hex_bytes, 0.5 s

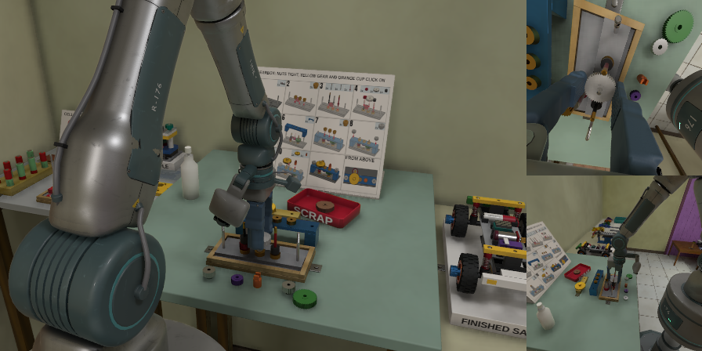R -13 515 827, -1 100 -2, -29 -2 -96, 44. Base. Camera 579, 0 40 91, 100 0 0

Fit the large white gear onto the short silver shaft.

8017FB897800800800957800800800
